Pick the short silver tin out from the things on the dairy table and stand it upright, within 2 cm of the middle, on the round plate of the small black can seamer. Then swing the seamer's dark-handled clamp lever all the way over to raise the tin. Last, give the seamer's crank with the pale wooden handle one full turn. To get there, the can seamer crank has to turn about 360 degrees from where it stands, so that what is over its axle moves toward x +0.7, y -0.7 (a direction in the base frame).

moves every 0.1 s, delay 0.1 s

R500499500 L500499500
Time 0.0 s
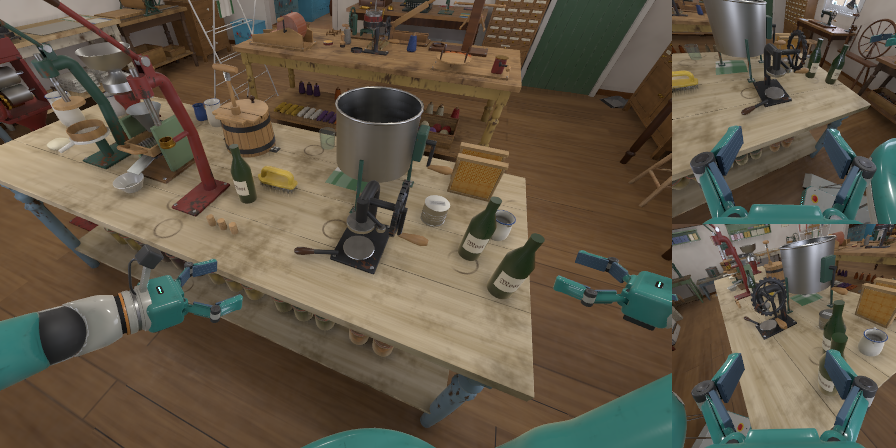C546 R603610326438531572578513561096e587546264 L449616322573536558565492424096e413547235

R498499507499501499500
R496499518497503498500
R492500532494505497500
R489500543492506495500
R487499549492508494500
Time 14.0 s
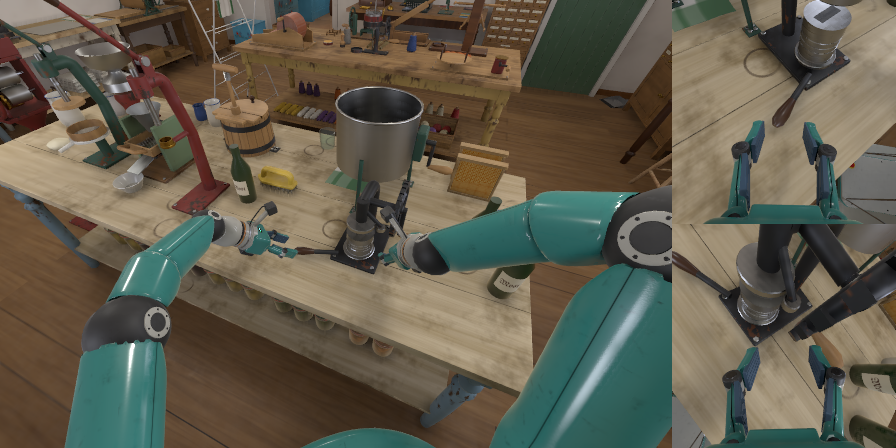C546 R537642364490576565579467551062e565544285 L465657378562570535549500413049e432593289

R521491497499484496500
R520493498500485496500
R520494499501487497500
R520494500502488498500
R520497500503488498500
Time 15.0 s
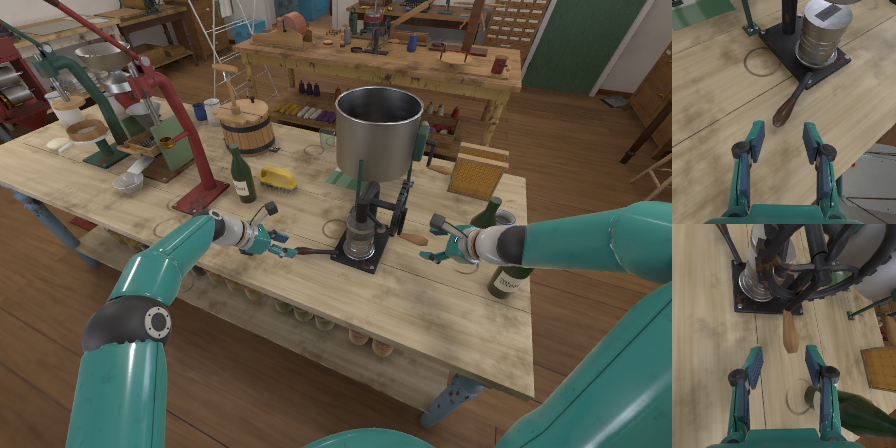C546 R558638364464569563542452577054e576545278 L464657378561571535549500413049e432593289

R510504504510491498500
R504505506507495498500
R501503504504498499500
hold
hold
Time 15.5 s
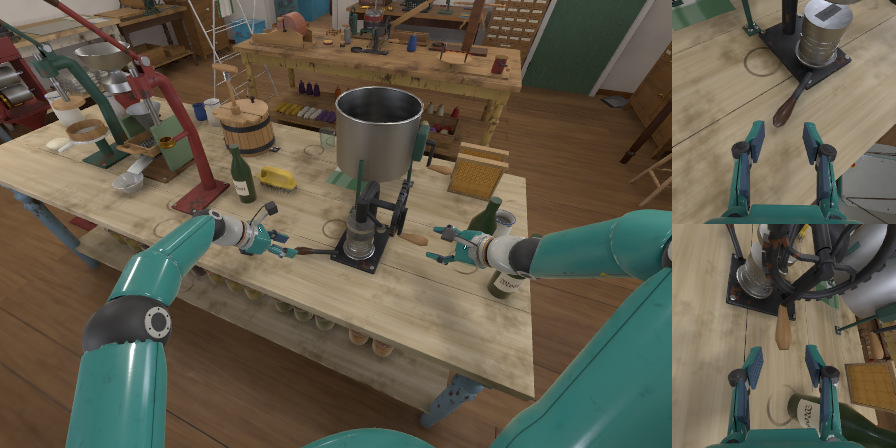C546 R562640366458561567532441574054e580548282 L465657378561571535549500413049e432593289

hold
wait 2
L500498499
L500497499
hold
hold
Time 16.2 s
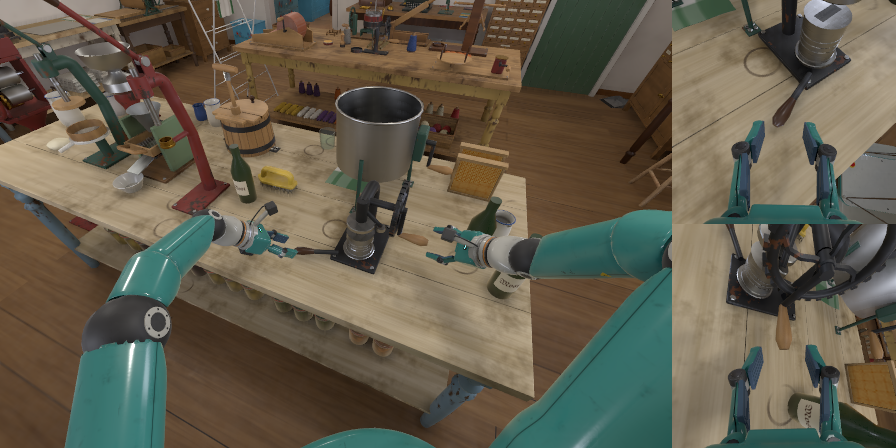C546 R562640366458561567532441574054e580548282 L464657378561571535549500413049e432593289

hold
L507506503
L514514507
R500499500 L518519509
L518519509
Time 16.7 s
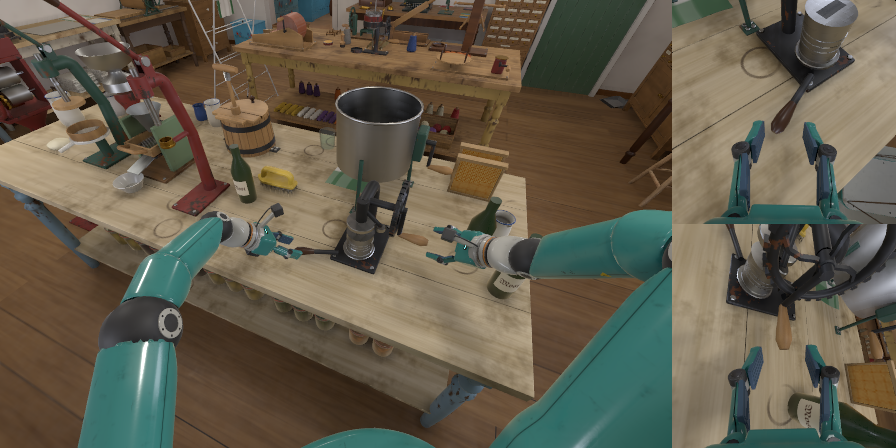C546 R562640366459562567532441574054e580548282 L468661380561571534549500413049e434597291

L517518507
L515515504
L511508497501499500500
L506502489
L504498483500498500500
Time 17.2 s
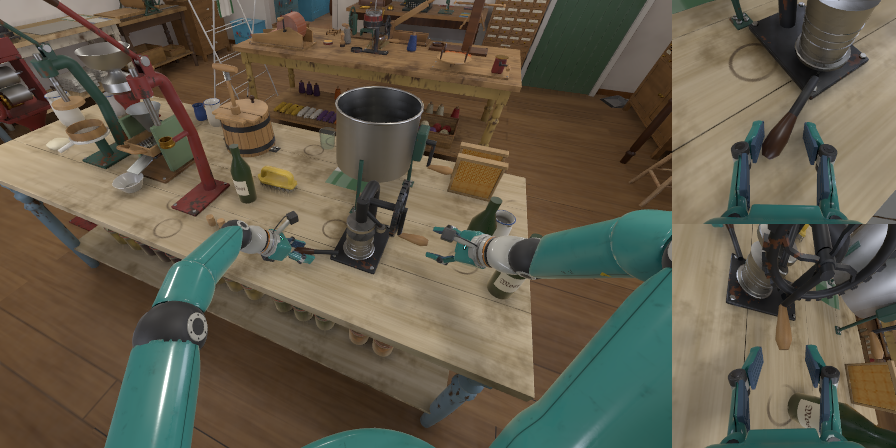C546 R561640366459562567531441574054e580548282 L475669381561571536550501413050e440604293

L507498479499498500500
L510498476500498499500
L512499474500497499500
L515499473499497500500
L517499473499497500500
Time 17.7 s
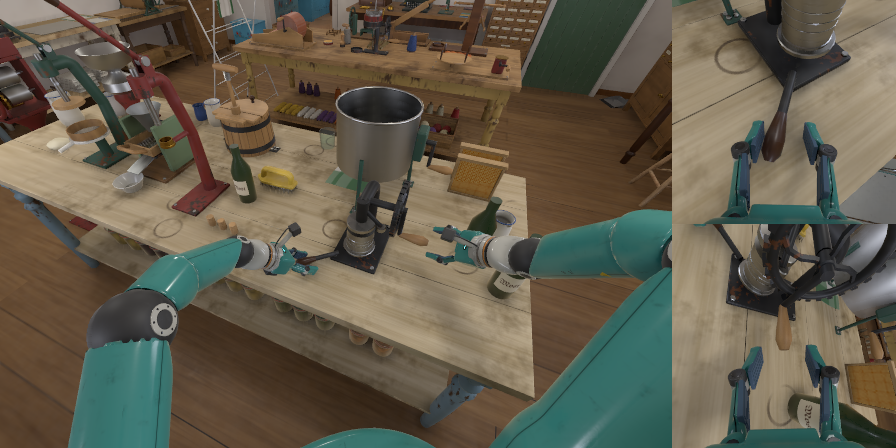C546 R562640366459562567531441574054e580548282 L479669371559570539555501416049e436589289

L519499474500496500500
L520499477500496500500
L518499482499497500500
L515498487499498500500
L514498491500499500500
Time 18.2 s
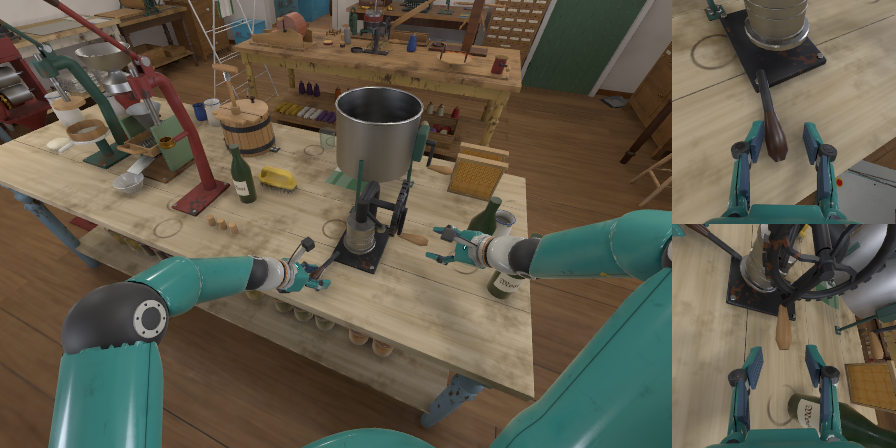C546 R561640366459562567531441574054e580548282 L487669360556571543561500421050e439579285

L515498491500499500500
L515499492
L513499494499500500500
L508499497
hold
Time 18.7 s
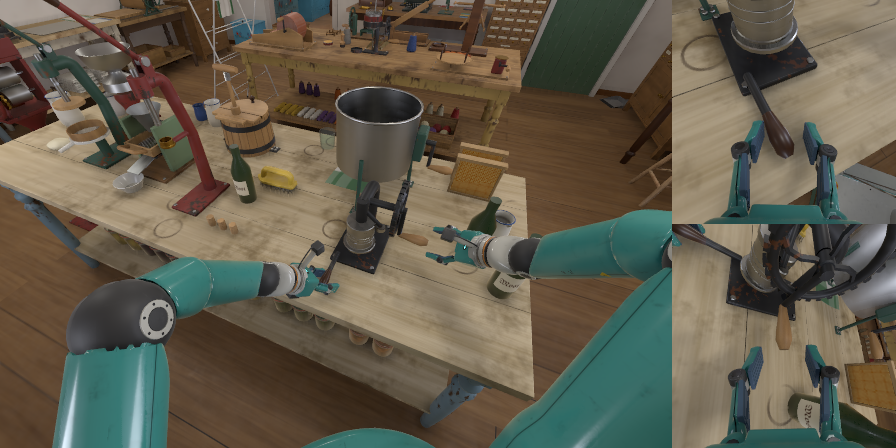C546 R561640366459562567531441574054e580548282 L492669358554571545564500423050e442576284

hold
hold
R497505507500500500497 L497494496500501499503
R493512514500500500493 L489488493
R490515517 L481479489
R489514517500500500493 L476473485
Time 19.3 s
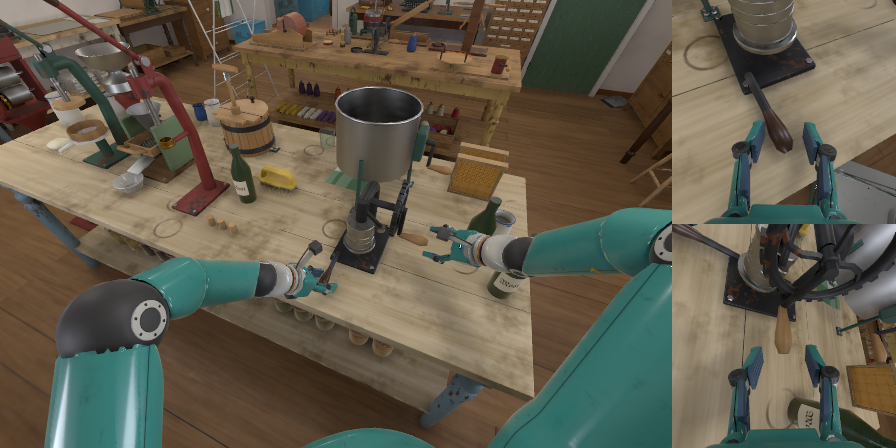C546 R560643370458562567531441574051e580550286 L490666356554571545564500423049e440574283

R490513516 L475469481
R493512514 L476468480500501500500
R496506508 L481473483
L487481487
L493490493
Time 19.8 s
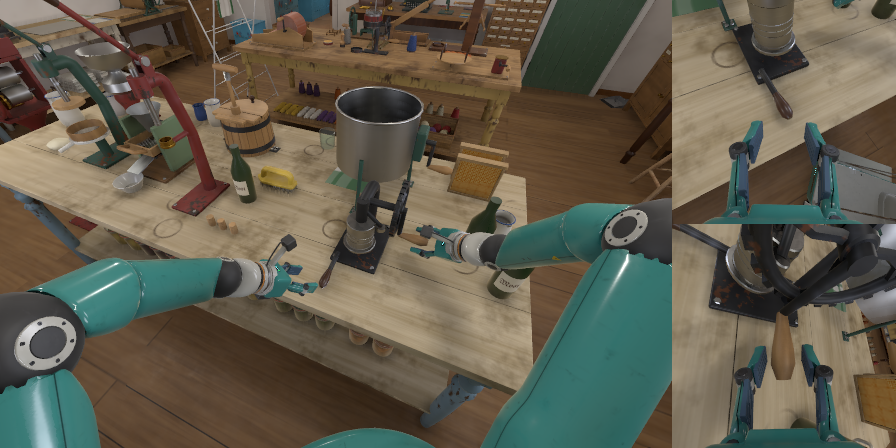C546 R555650377458562567531441574044e580556295 L478652348555571545563500423053e432561271

L497496498
R500499500
R500499500500500500477
hold
hold
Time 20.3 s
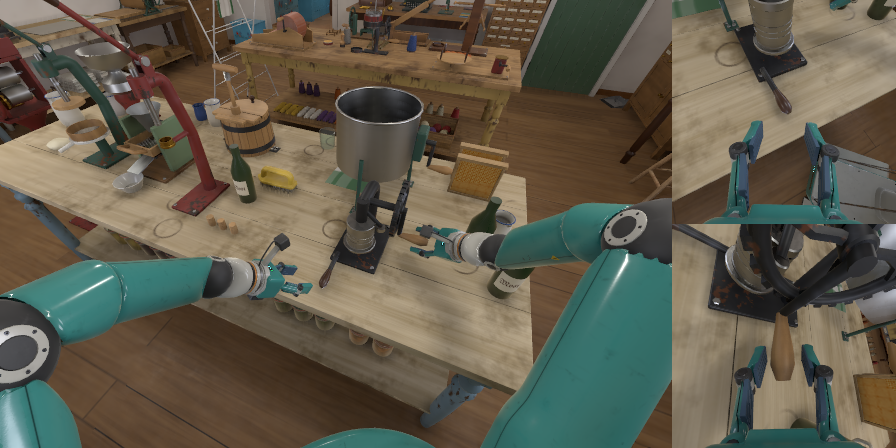C546 R555650377458562567531441574044e580556295 L476649346555571545563500422053e430560269

hold
hold
hold
hold
hold
R500498500500500500494
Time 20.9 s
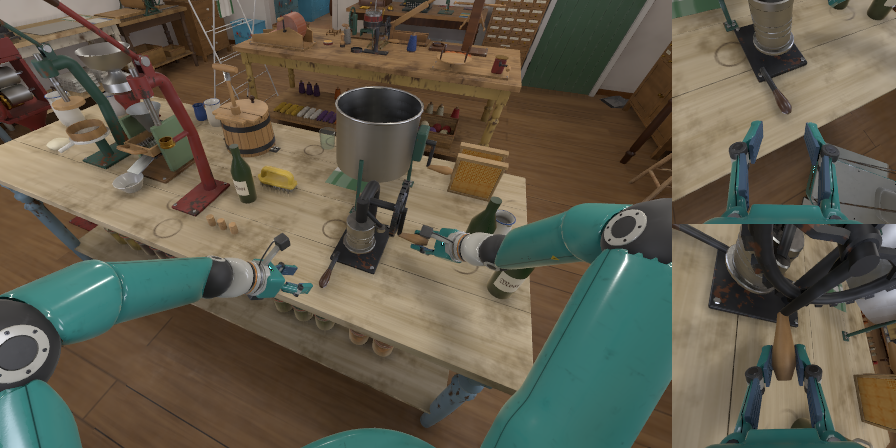C546 R555650377458562567531441574026e580556295 L476649346555571545563500422053e430560269

hold
hold
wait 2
R497502492500500500490
R494505484
R489502473 L500498499
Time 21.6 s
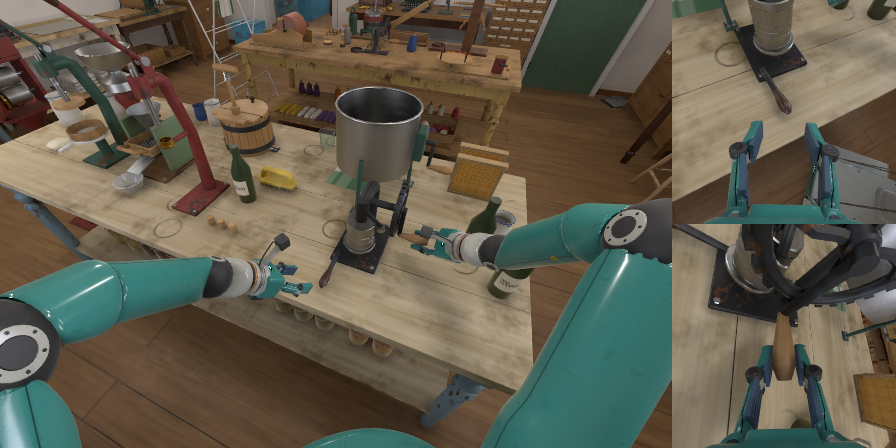C546 R555650377459562567532441574026e580556294 L476649346555571544563500422053e430560268

R486496465
R486487465
R487479468
R488471472
R490466476
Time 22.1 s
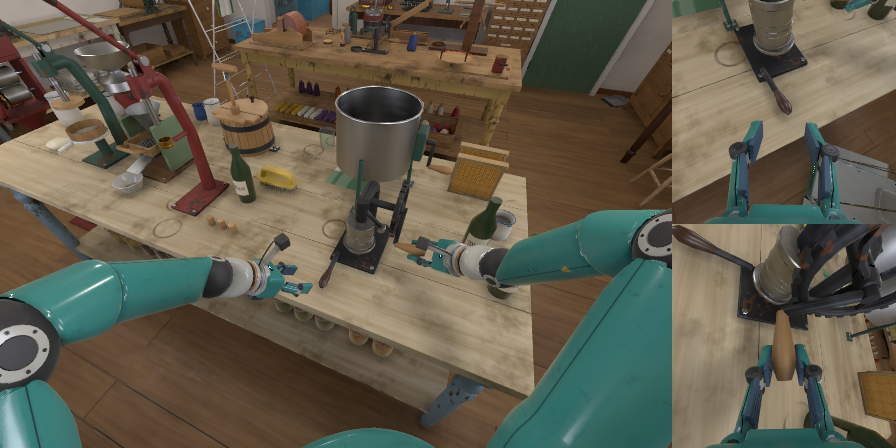C546 R549646364459563566532442575026e577549285 L476649346555571544563500422053e430560268

R493462481
R494460486
R497458491
R499457495
R502457502
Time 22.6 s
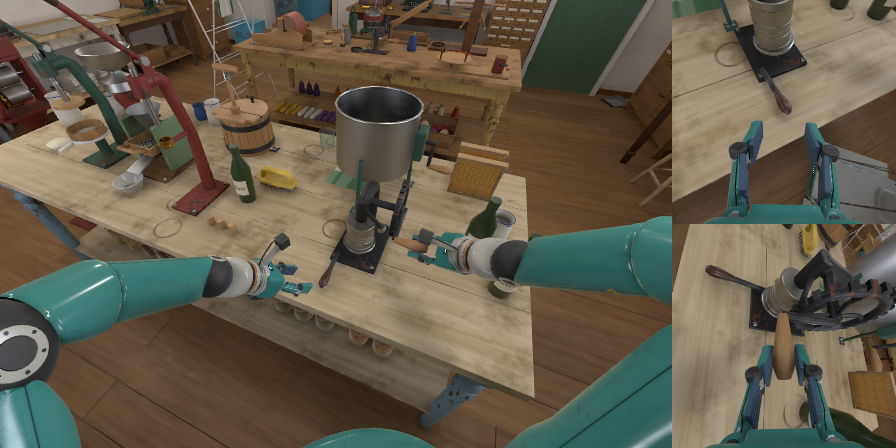C546 R546630356459563565532443576026e573540268 L476649346555571544563500422053e430560268

R505457510
R509461519
R513464527
R515470534
R518474540
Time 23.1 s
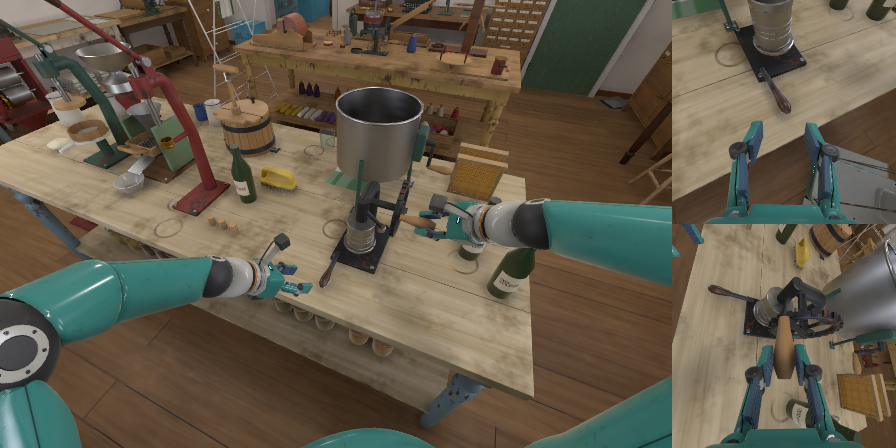C545 R548612360456565563530445578027e572538262 L476649346555571545563500422053e431560269

R517481539
R517483540
R517487540
R518493541
R518501542
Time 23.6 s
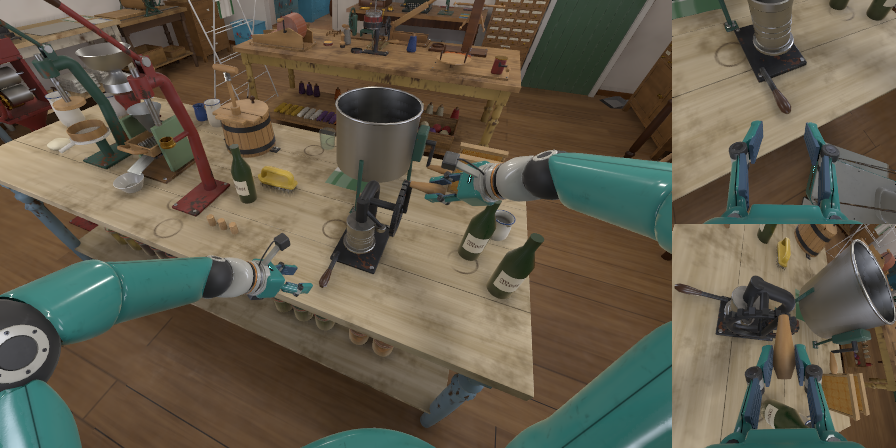C545 R555603377457564564531444577027e573541273 L476649346555571545563500422053e430560269

R517510540
R515516535
R513521529
R510523523
R509525519
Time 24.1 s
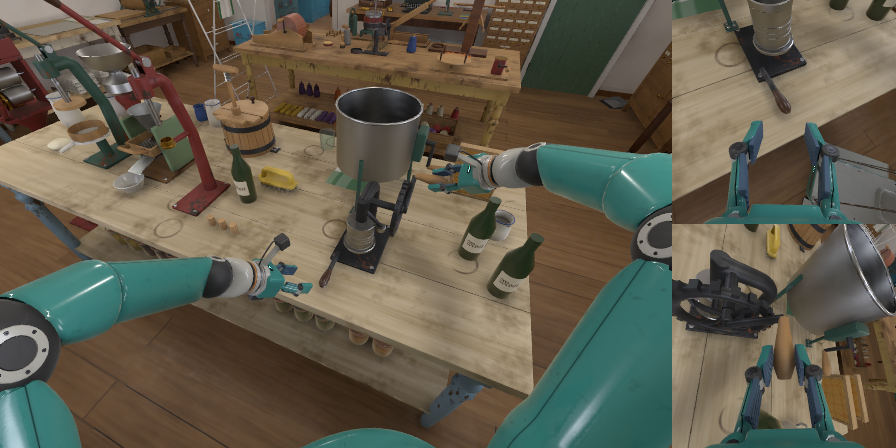C545 R561610392457563564531443576026e576549288 L476649346555571545563500422053e430560269

R507524516
R506524513
R505524512
R505526511
R504527510
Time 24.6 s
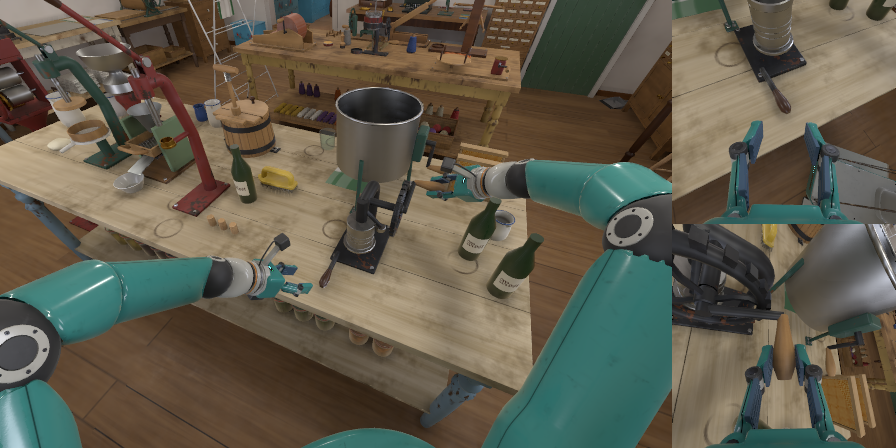C545 R563620397458562566531441575027e577554295 L476649346555571545563500422053e430560270

R504527508
R503528506
R502529505
R500528501
R499529498
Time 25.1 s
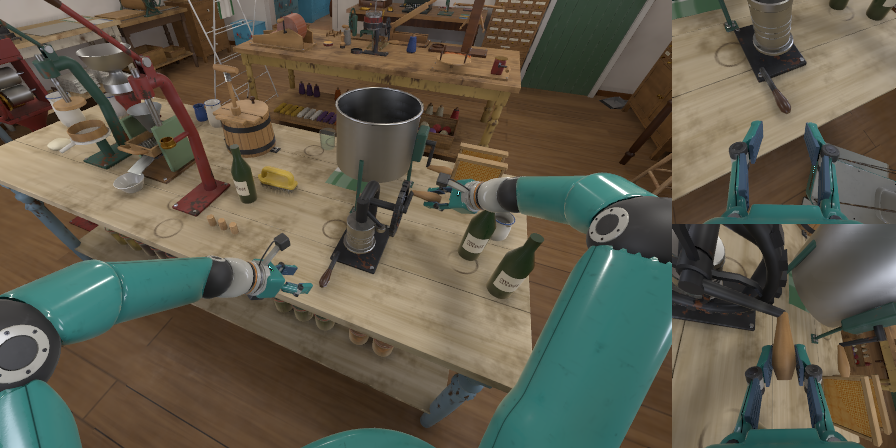C545 R564631399458561567531441574026e579559299 L476649346555571545563500422053e430560269

R497529494
R495526490
R494523486
R492521482
R490518478
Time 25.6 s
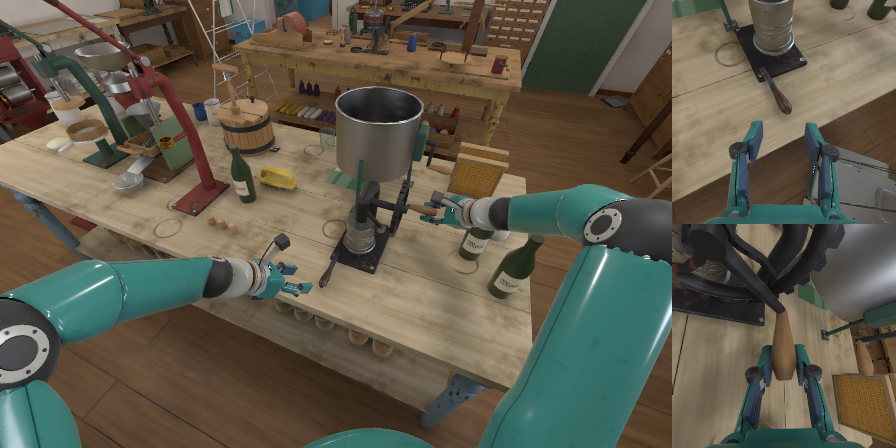C546 R563642394459562567532441574026e580560299 L476649346555571544563500422053e430560268

R489515475
R487513470
R486510467
R487506470
R500497499500500500500
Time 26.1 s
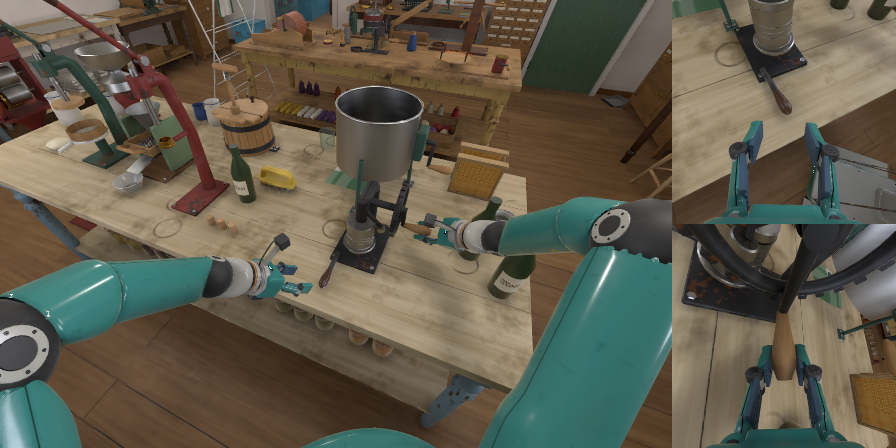C546 R559650385459563566532442575026e580559298 L476649346555571544563500422053e430560268

hold
hold
hold
hold
R497499493502500499507
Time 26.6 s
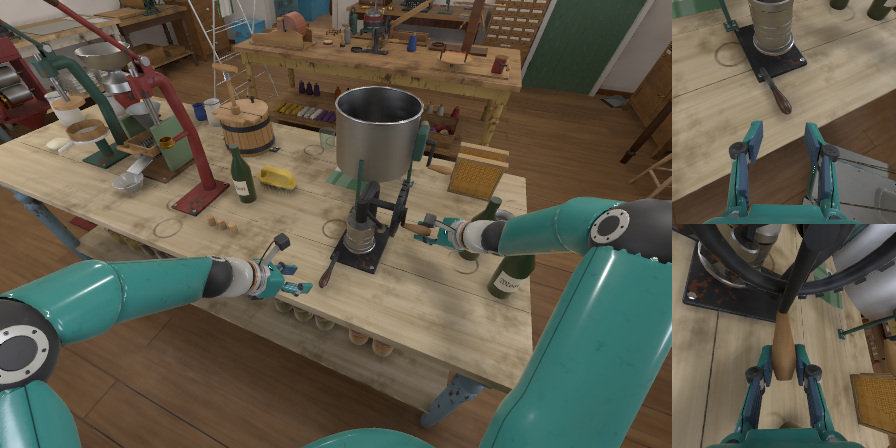C546 R559650385459563566532442575026e580559298 L476649346555571545563500422053e430560268

R494501486
R490503478502499500500
R488503474
R490501478
R492500482
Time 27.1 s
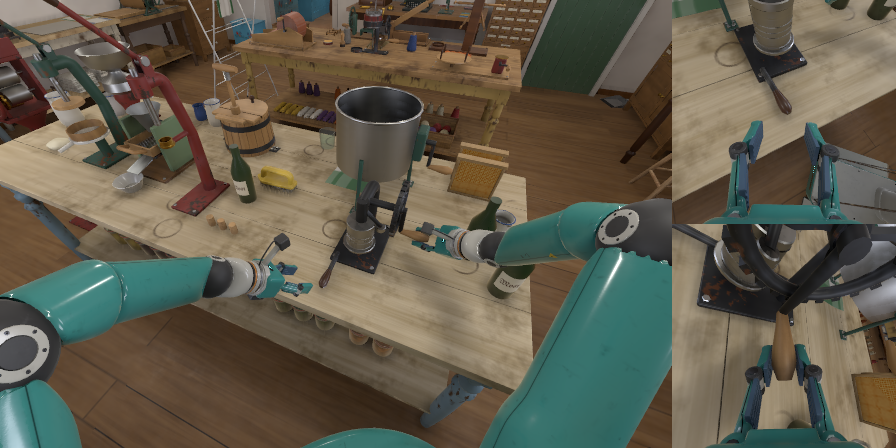C546 R556651379459561568532440574026e580558296 L476649346555571544563500422053e430560268

R495500487
hold
hold
R500498499500500500500
hold
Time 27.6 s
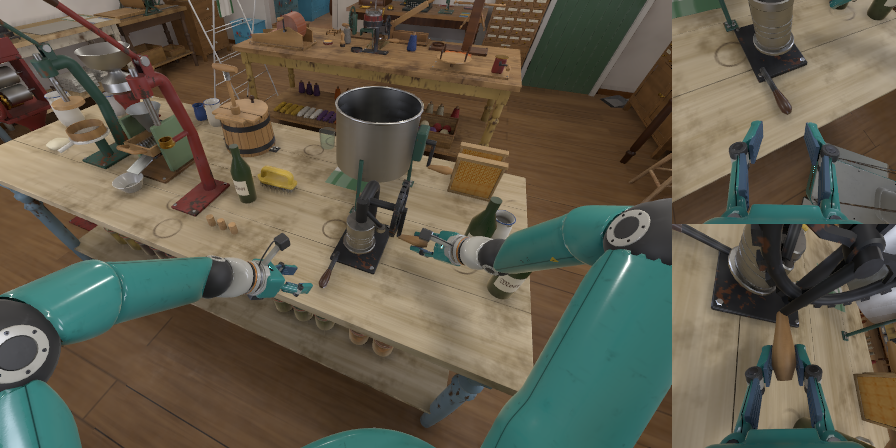C546 R554650376459561568532440573026e580556294 L476649346555571544563500422053e430560268

hold
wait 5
R500498499500500500523
hold
hold
hold
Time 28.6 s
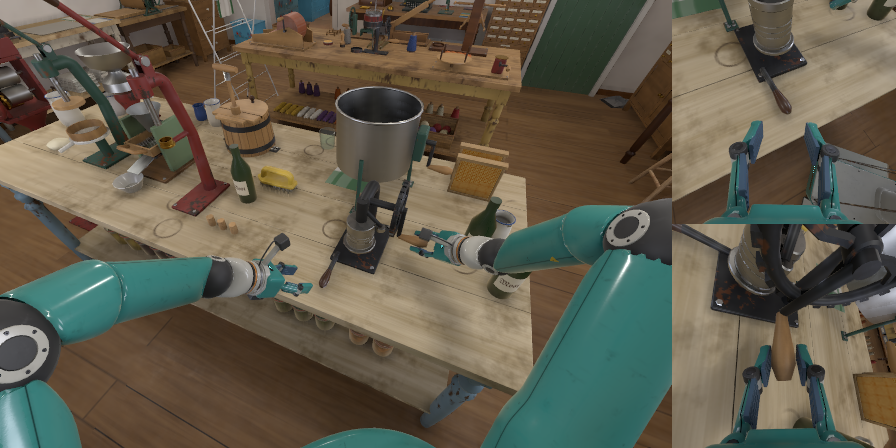C546 R555650376459561568532440573036e580556294 L476649346555571545563500422053e430560269

hold
hold
R500499500500500500509
R502496496
R506490489499499499513
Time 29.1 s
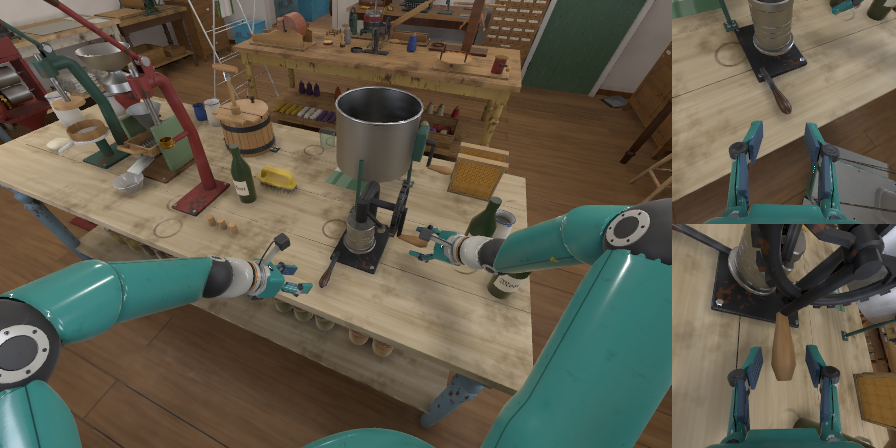C546 R555650376459561568532440573059e580556294 L476649346555571545563500422053e430560269

R510482483
R512475479500500500512
R513472478
R514472478500500500507
R512476481
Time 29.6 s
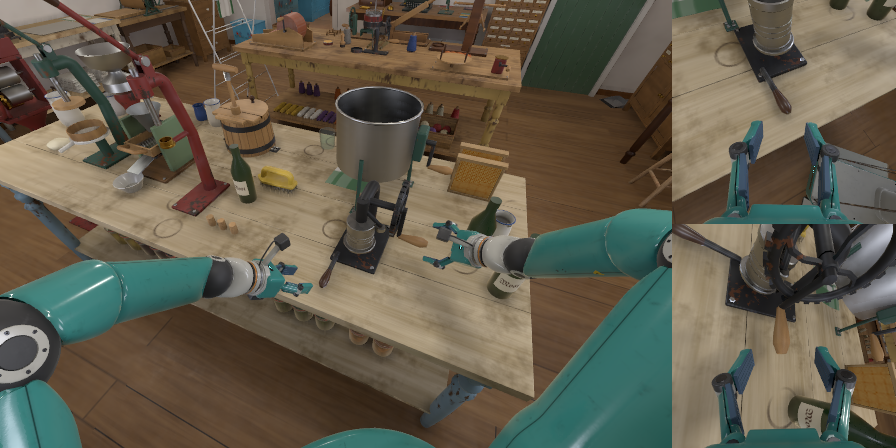C546 R561639366459561567531440574077e579549283 L476649346555571544563500422053e430560269

R509481485
R505488491
hold
hold
hold
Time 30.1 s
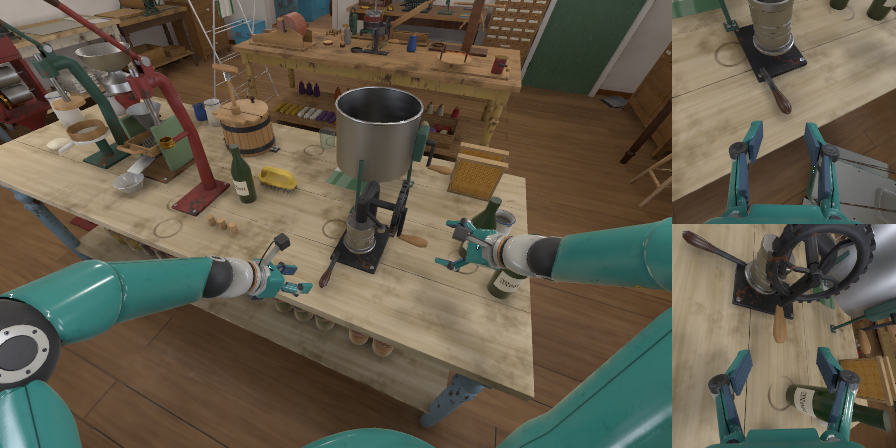C546 R564633361459562567531440574080e578544273 L476649346555571545563500422053e430560269

hold
hold
hold
hold
hold
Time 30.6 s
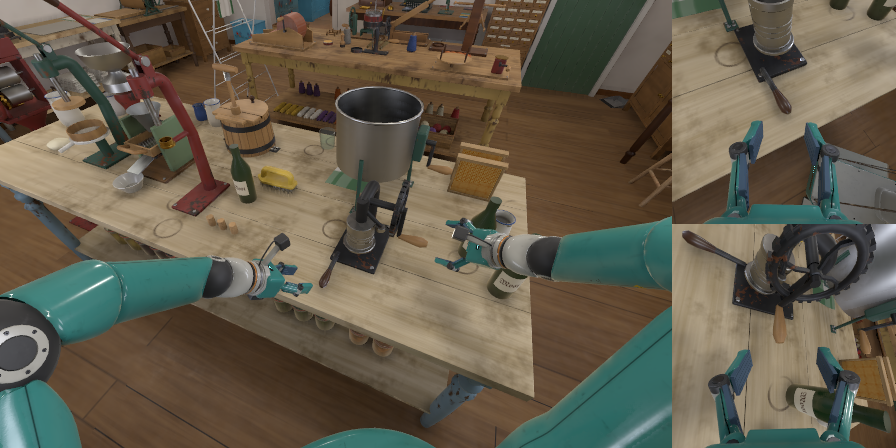C546 R564633361459562567531440574080e578544274 L476649346555571545563500422053e430560269

hold
hold
hold
hold
hold
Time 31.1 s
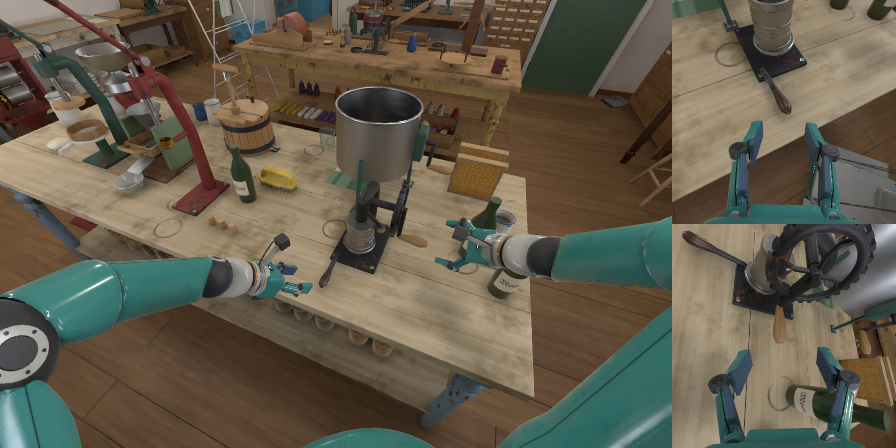C546 R564633361459562567531440574080e578544274 L476649346555571545563500422053e430560269

done
